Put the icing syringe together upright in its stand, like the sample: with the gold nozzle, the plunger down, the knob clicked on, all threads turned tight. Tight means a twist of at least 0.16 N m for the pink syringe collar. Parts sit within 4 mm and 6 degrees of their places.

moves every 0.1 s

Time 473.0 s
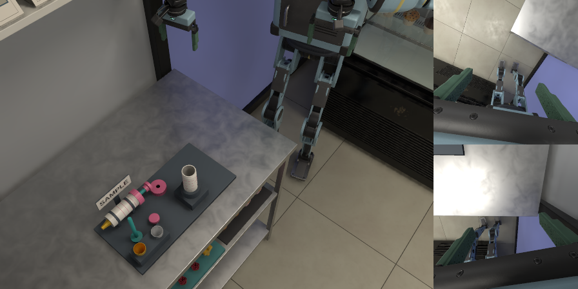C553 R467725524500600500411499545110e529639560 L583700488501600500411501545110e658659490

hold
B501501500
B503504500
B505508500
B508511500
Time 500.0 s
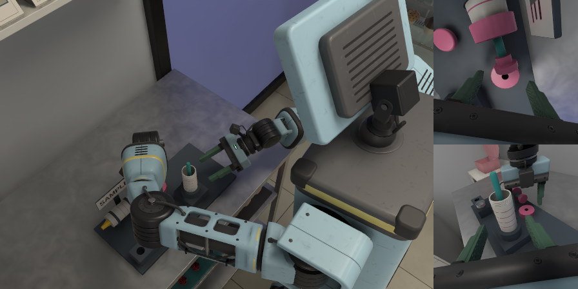C553 R489761420414534462460500592066e604760473 L448783420500600500467500594074e464701350

L500519500
L499513500
L500507500
hold
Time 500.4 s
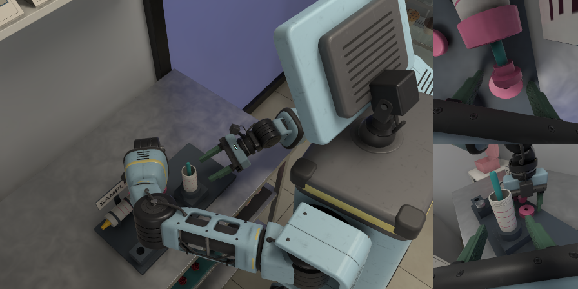C553 R489761420414534462460500592066e604760473 L448789420500600500467500594074e465705351

hold
L500500500500500500460
L500501500500500500460
L500500500500500500460
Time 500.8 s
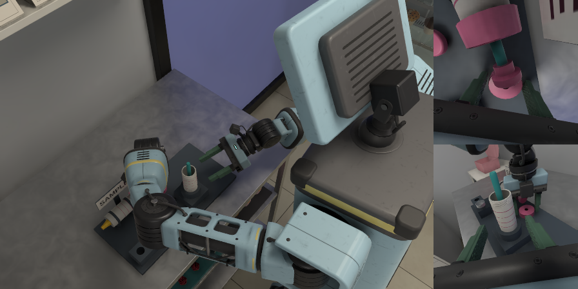C553 R489761420414534462460500592066e604760473 L448789420500600500467500594054e465705351

L500500500500500500460
L500500500500500500490
L500500500500500500490
L500500500500500500490
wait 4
R493503496 L503498503
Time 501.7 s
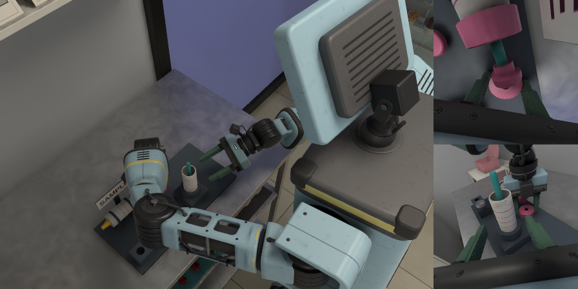C553 R489762420414534462460500592066e604760473 L448789420500600500467500594053e465705351

R485507492 L505497505
R479509490 L505495504
R477510490 L503492502
R479509491 L501486501
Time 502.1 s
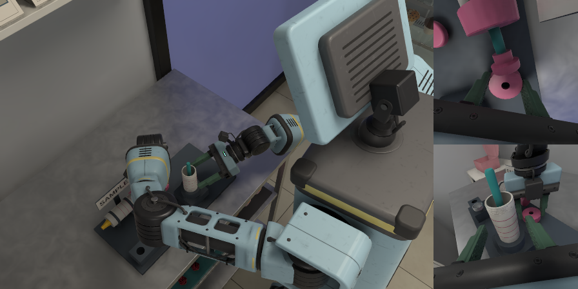C553 R480766415414534462460500591066e597761468 L450786422500600500467500595053e465704352

R483507492 L500479500
R488505494 L500467500
R493503497500500500460 L500456500
R497501499500500500460 L501450499
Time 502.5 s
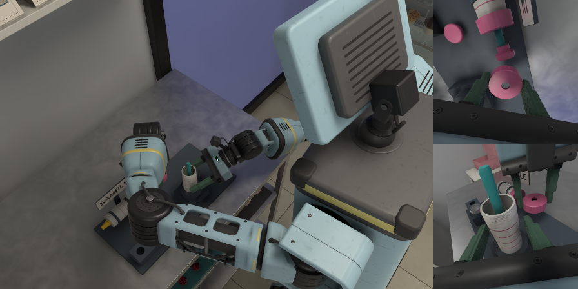C553 R475767413414534462460500591060e592761465 L450773422500600500467500594053e464696349

R499500500500500500460 L504450499
R500500500500500500460 L508453498500498500500e499472493
R500500500500500500490 L512458496500494500500
R500500500500500500490 L515467495499489500500
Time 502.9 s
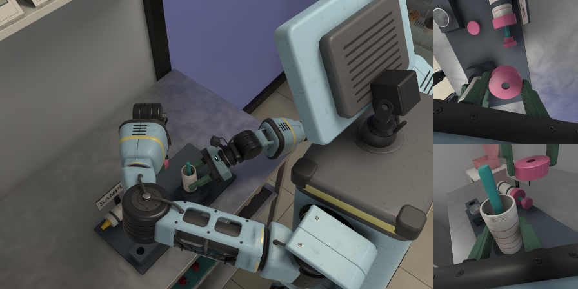C553 R475767413414534462460500591043e591761465 L454751421500600501461499592053e463685345

R500500500500500500490 L515476495499485499500
R500500500 L516480495500482499500
L518481494500482500500
L520482494500483500500
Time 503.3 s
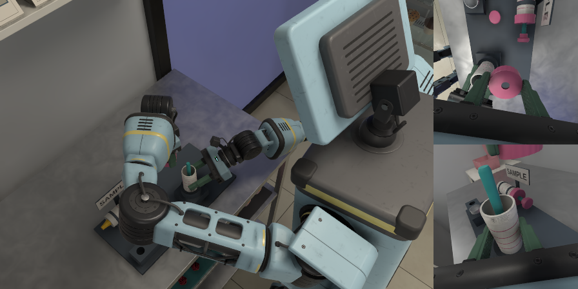C553 R475767413414534462460500591043e591761465 L462742418500600500439500579053e463679342

L521482494500483500500
L522483493500482499500
L521484493499482499500
L518488494499482499500
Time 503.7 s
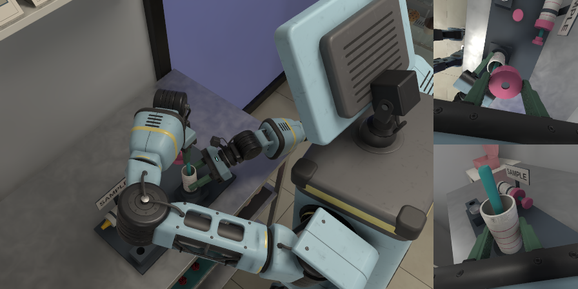C553 R475767413414534462460500591043e592761465 L471735415500600500420500560053e463674339

L515493496500482500500e502490498
L512503497500483500500e501494499
L509511497500484500500
L505514499500488499500
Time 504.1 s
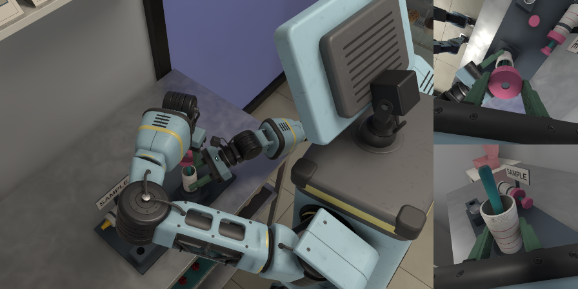C553 R475767413414534462460500591043e591761465 L476737414500600500408500538053e464672339

L501511500500492500500
L499507500500496500500
hold
L500500500
hold
L500501500
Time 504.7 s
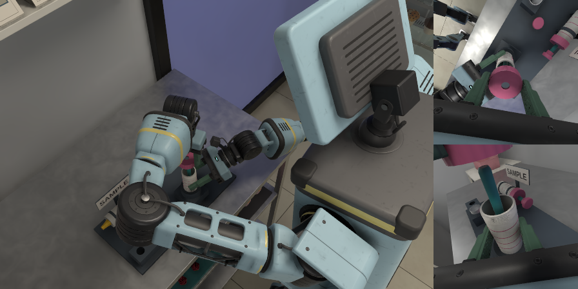C553 R475767413414534462460500591043e591761465 L476740414500600500406500533053e463673339

L500507500
L501513499
L501514499
L500512500
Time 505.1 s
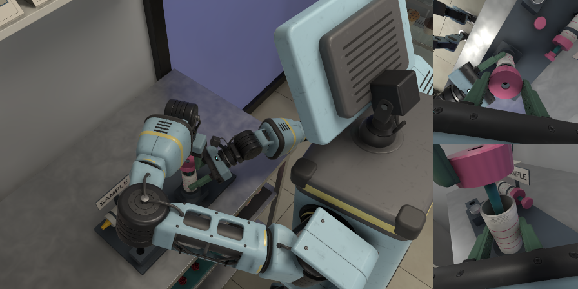C553 R475767413414534462460500591043e591761465 L476744414500600500406500533053e463675339

L500513500
L500514500
L500515500
L499515500
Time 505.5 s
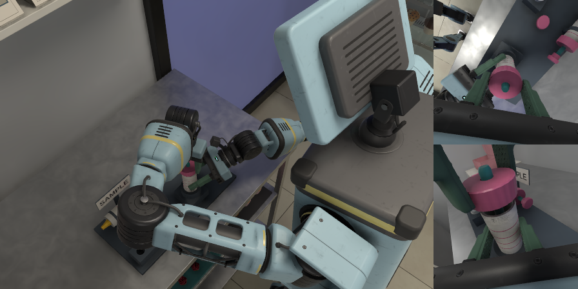C553 R475767413414534462460500591043e591761465 L476750414500600500406500533053e462678340

L500513500
L500509500
L500507500
hold
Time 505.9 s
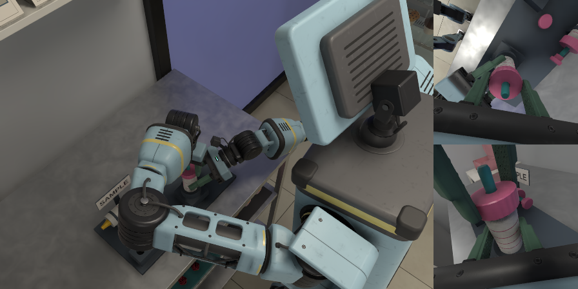C553 R475767413414534462460500591043e592761465 L476753414500600500406500533053e462680340

hold
L500503500
L500502500500503500500
L500502500500522500500
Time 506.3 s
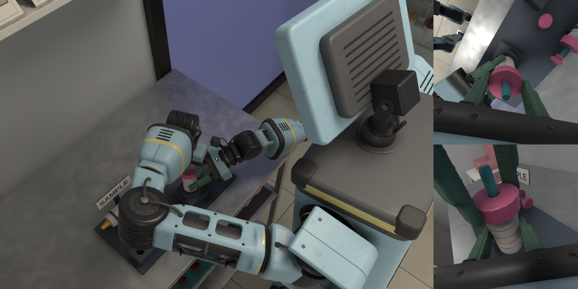C553 R475767413414534462460500591043e591761465 L476754414500600500406500535053e462681341

L499502500500543500500e500501500
L499502500500553500500
L499502500500554500500
L499502500500554500500
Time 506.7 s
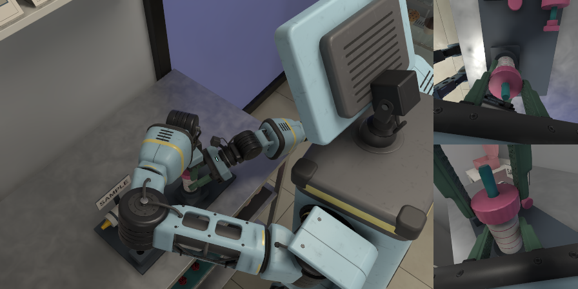C553 R475767413414534462460500591043e592761465 L476754414500600500452500588053e462682341

L499502500500555500500e499502500
L499502500500555501500
L500502500500555501500
L500502500500555501500
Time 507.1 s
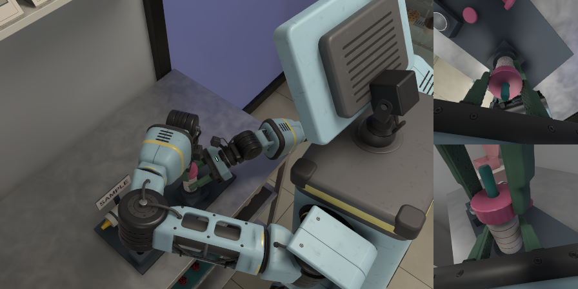C553 R475767413414534462460500591043e592761465 L476754414500600500531500595053e462683341

L500501500500555500500
L500501500500554500500e501501500
L500501500500554501500
L500501500500555501500
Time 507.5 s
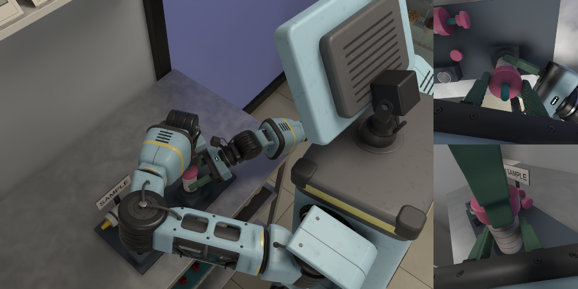C553 R475767413414534462460499591043e592761465 L476754414500600500590500543053e462684341

L500502500500551501510
L500501500500532501500
hold
hold
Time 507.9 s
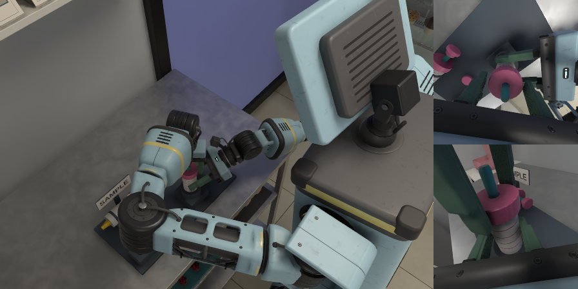C553 R475767413414534462460500591043e592761465 L476754414500600500600500495063e462685341

L500500500500496500500
L500500499500477499500e500496500
L500500499500456499500
L500500500500447500500
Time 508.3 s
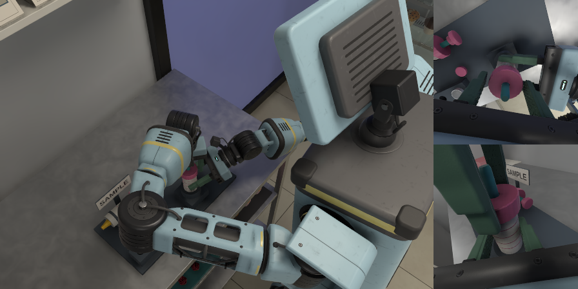C553 R475767413414534462460500591043e592761465 L476754414500600500596500529063e462684341

L500500500499445500500
L500500499499445499500e500496500
L500499499500445499500
L500499500500445500500
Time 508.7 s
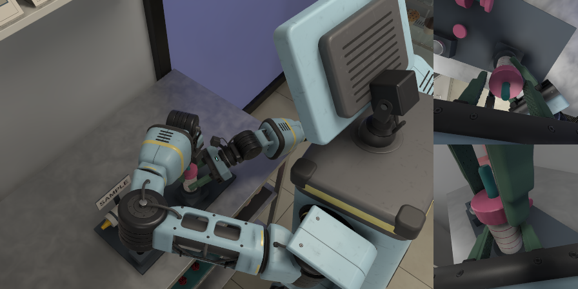C553 R475767413414534462460500591043e591761465 L476754414500600500544500590063e462683341

L500500500500445500500
L500500500500445499500e501496500
L500500500500445499500
L500500500500445500500
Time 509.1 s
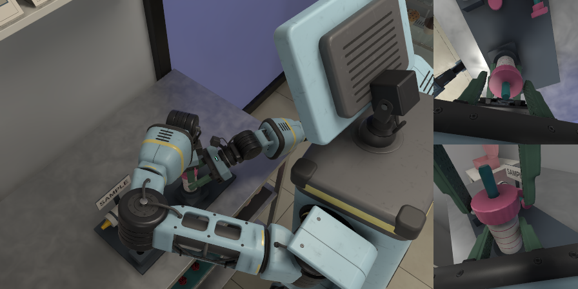C553 R475767413414534462460500591043e591761465 L476754414500600500463500593063e462681341

L500501500499445500500
L500500500500445499500e501495501
L500500500500445499500
L500500500500445500500
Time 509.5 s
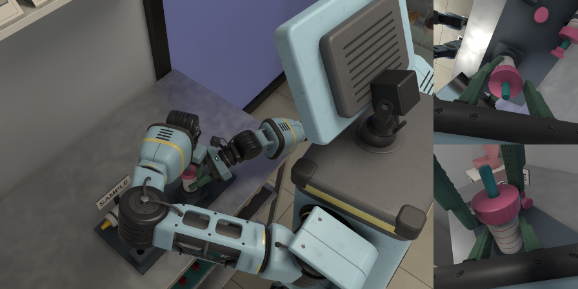C553 R475767413414534462460500591043e591761465 L476754414500600500407500535063e462680341

L500500500500445500500
L500500500500445500500e501495501
L500500500500444499500
L500500500500445499500
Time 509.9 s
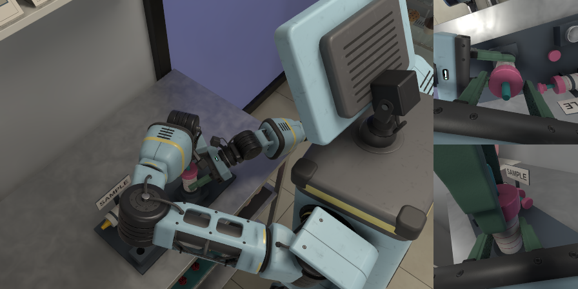C553 R475767413414534462460500591043e592761465 L476754414500600500411500455063e463679341

L500501499499445499500e501495502
L500500500499445499500
L500499501500445500500
L500500500500445500500
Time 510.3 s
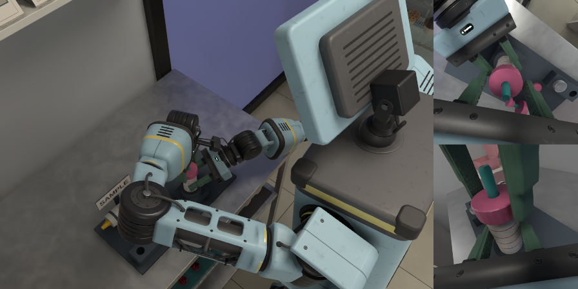C553 R475767413414534462460500591043e592761465 L476754414500600500473500404063e463677342

L500501499499445500500e501494502
L500500500499445499500
L500500501500445499500
L500499500500445500500
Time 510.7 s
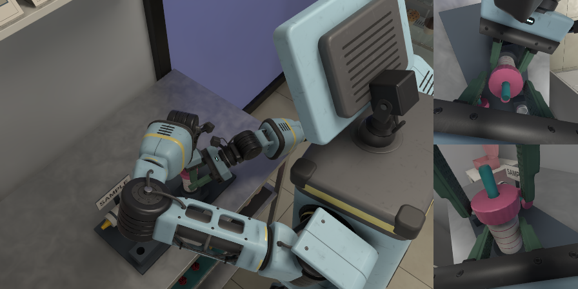C553 R475767413414534462460500591043e591761465 L476754414500600500553500415063e463675343

L501500499500448500500e503492503
L500500500500468500500
L500500500500489500500
hold
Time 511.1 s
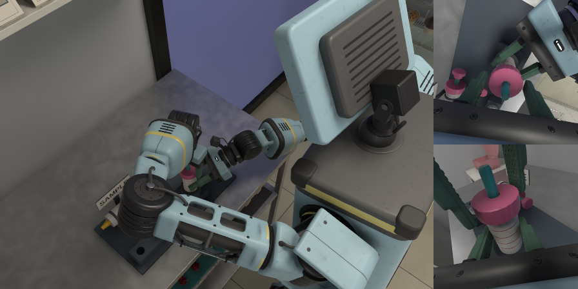C553 R475767413414534462460500591043e591761465 L476754414499600500587501451063e464672343

hold
L500500500500500499460
L500500500500500499460
L500500500500500500460
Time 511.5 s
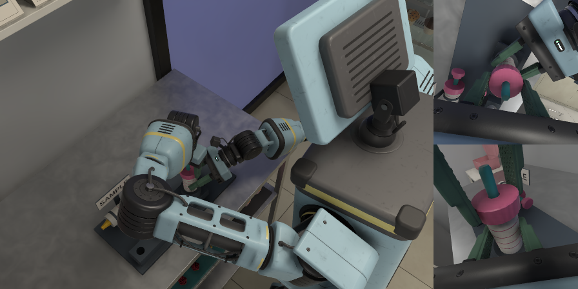C553 R475767413414534462459500591043e592761465 L476754414500600500587500451053e464673343

L500500500500500500490
L500500500500504500490
L500500500500523501490
L500500500500544501500
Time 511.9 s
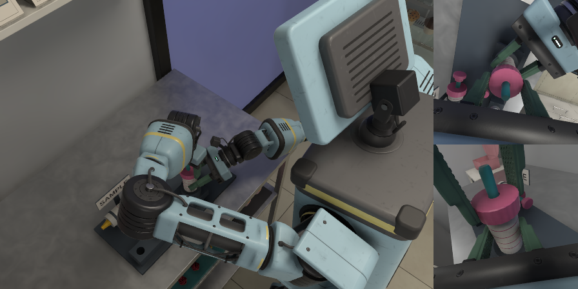C553 R475767413414534462460500591043e592761465 L476754414500600500579500439053e464673343

L500500500500553501500
L500500500500555500500
L500500500500556500500e499503499
L500500500500555501500
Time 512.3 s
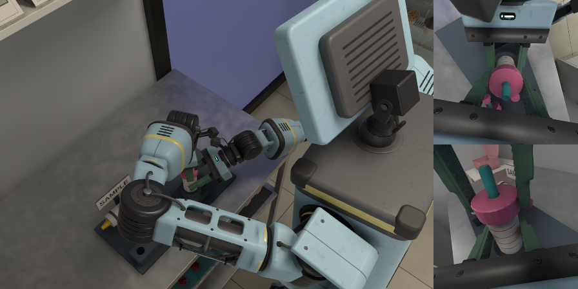C553 R475767413414534462460500591043e592761465 L476754414500600500510500400053e463676342

L500500500500555501500
L500500500500555500500
L500500499501555500500
L500500499501555501500e499502498
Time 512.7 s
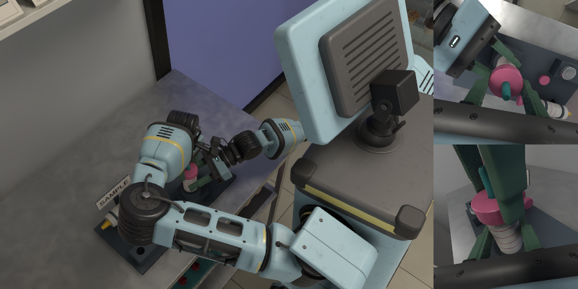C553 R475767413414534462459499591043e591761465 L476754414500600500433500425053e463679342

L500500500500555501500
L500500500500555501500
L500500500500555500500
L500500499500555500500e500502499
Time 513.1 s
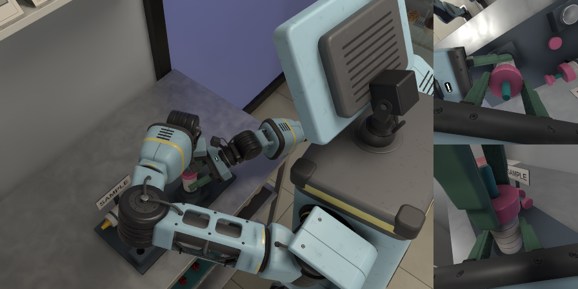C553 R475767413414534462460499591043e591761465 L476754414500600500400500499053e462680341

L500500499500556501500
L500500499500556501500
L500501500500555500500
L499500500500555500500
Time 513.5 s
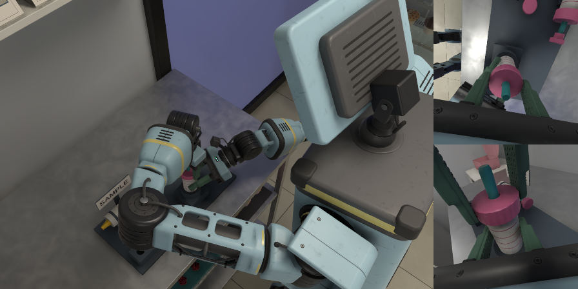C553 R475767413414534462460500591043e591761465 L476754414500600500432500573053e462682341

L499500500500555501500e500500500
L500500500501555501500
L500500500500555501500
L500500499500555501500
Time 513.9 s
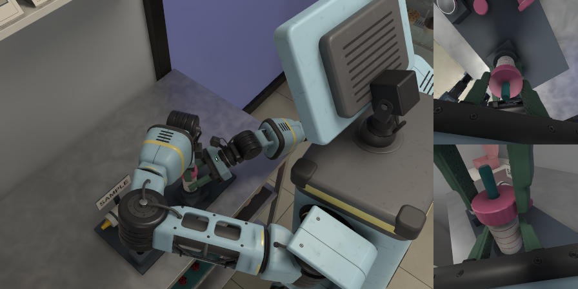C553 R475767413414534462460500591043e591761465 L476754414500600500508500600053e462683341

L499500500500555500500e500501499
L499500500500555500500
L500500500500555501500
L500500500501555501500
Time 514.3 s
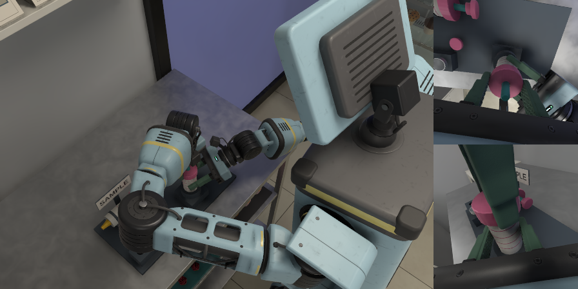C553 R475767413414534462460500592043e591761465 L476755414500600500579500561053e462684341

L500500500501555501500e499500499
L500500500500552500510
L500500500500532500500
L500500500500511500500
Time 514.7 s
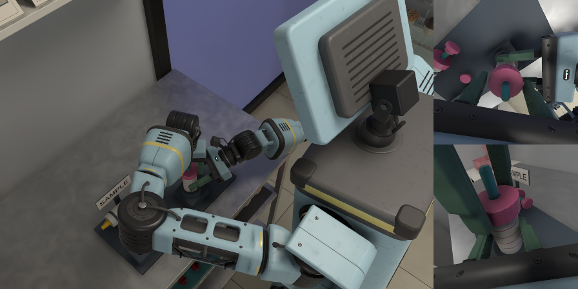C553 R475767413414534462460500592043e592761465 L476755414500600500600500497063e462685340

hold
L500500500500496500500
L500500500500477500500
L500500500500456500500
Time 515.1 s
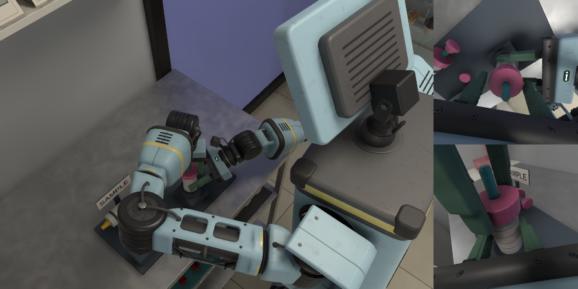C553 R475767413414534462460500591043e591761465 L476755414500600500600500502063e462685340

L500500500500447500500e501496500
L500500500500445500500
L500499500500445499500
L500501500500445499500
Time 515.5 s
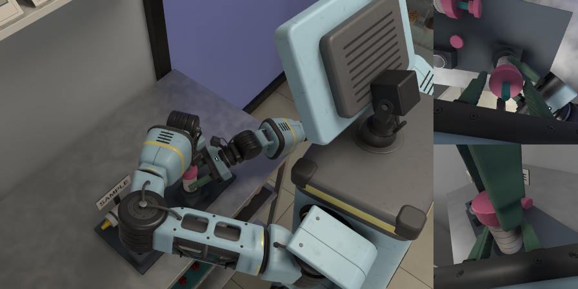C553 R475767413414534462460500591043e592761465 L476754414500600500569500572063e462684340

L499500500500445499500e500496501
L500500500499445499500
L500499500499445500500
L500500500500445500500
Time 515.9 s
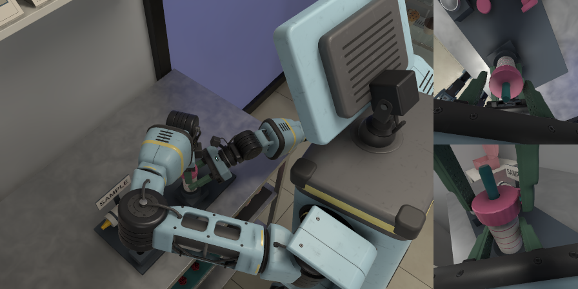C553 R475767413414534462460500591043e592761465 L476754414500600500483500598063e462682341

L500500500500445500500e501496500
L500500500500445499500
L500499501500445500500
L500501500500445499500e501496501
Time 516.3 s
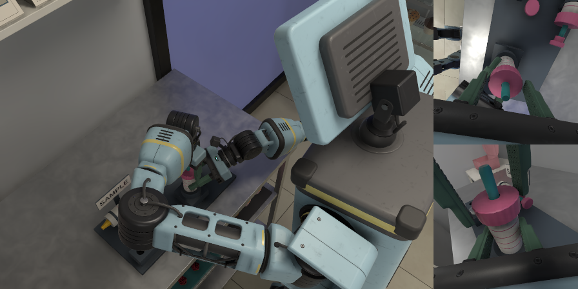C553 R475767413414534462460500591043e591761465 L476754414500600500415500553063e462681341

L500500500500445499500
L500500500500444500500
L501500500499445500500
L500500500499445499500e501495502
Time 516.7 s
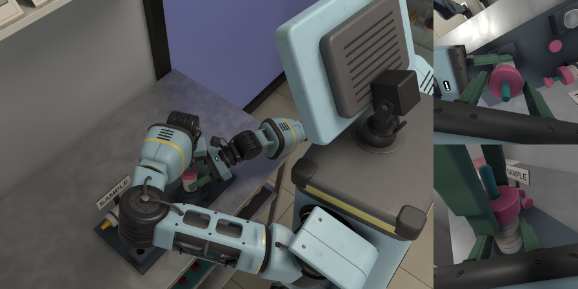C553 R475767413414534462460500591043e592761465 L476755414500600500404500474063e463680341

L500500500500445499500
L500500500500445500500
L500500500500445500500
L500500500500445500500e501494502
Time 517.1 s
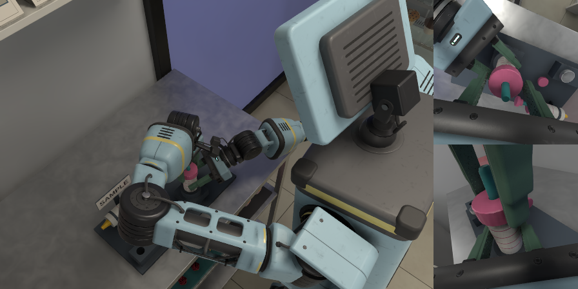C553 R475767413414534462460500591043e592761465 L476755414500600500454500411063e463678342

L500500500499445499500
L500500500499445499500
L500500500500445500500
L500500500500445500500e502492501
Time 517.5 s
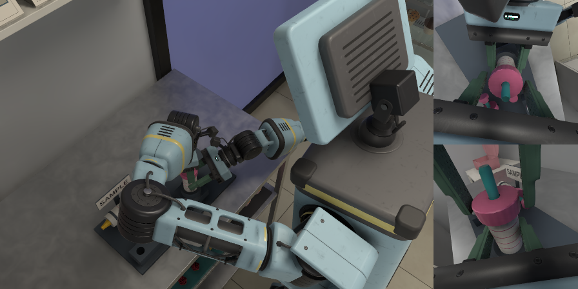C553 R475767413414534462460500591043e592761465 L476755414500600500535500406063e463676342

L500500500500445499500
L500499500500449499500
L500500500499468500500
L500500500499488500500
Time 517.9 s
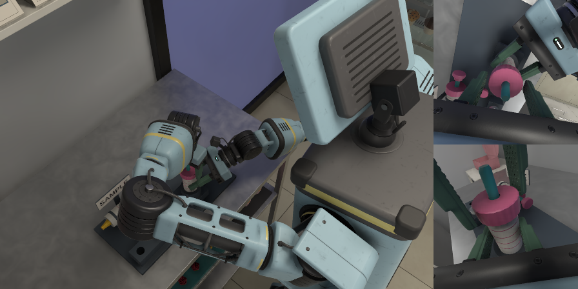C553 R475767413414534462460500591043e591761465 L476754414500600500587500450063e464674343

hold
hold
L500500500501501500460
L500500500500501500460
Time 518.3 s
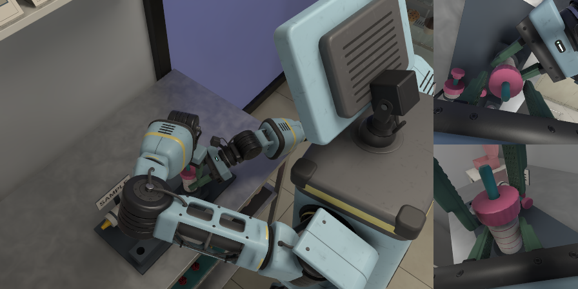C553 R475767413414534462460500591043e591761465 L476754414500600500587500451061e464674343

L500500500500500500460
L500500500500500500490
L500500500500504500490
L500500500500523500490
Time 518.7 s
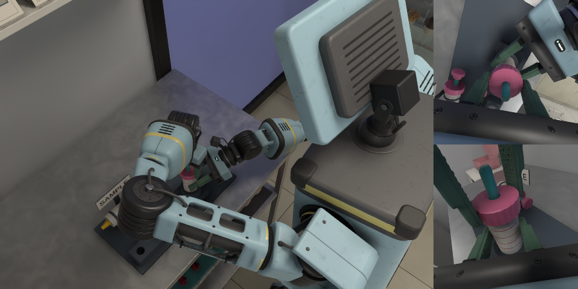C553 R475767413414534462460500591043e591761465 L476754414500600500586500449053e464674343

L500500500500544500500
L500500500500553500500e499503499
L500500500500555501500
L500500500500555501500
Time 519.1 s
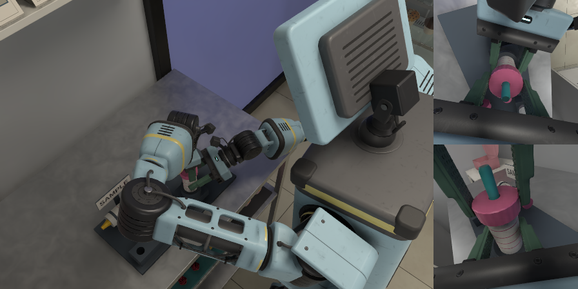C553 R475767413414534462460500591043e592761465 L476755414500600500530500405053e463676343

L500500499500555500500
L500500499500555500500
L500500500500555501500e500502499
L500500500500555501500
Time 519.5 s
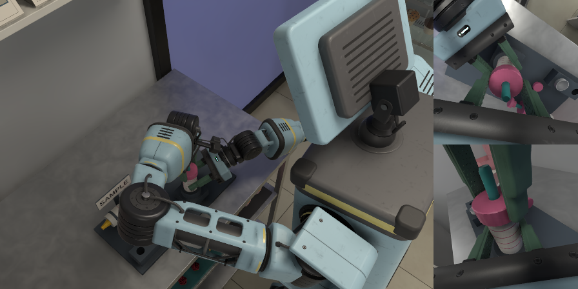C553 R475767413414534462460500591043e592761465 L476755414500600500451500413053e463678342

L500500500500556501500
L500501499500556500500
L500500499500555500500e499502499
L500500499500555501500
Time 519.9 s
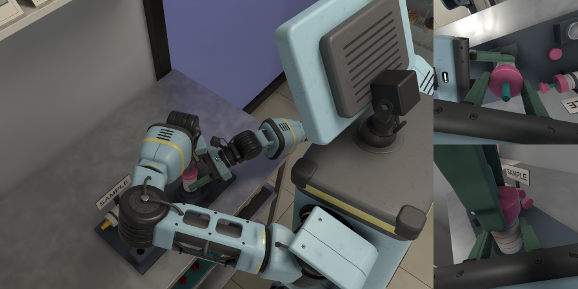C553 R475767413414534462460500591043e591761465 L476755414500600500402500478053e462680341

L500500500500555501500
L500500500500555501500
L499500500500555501500
L500500500500555501500e500500499
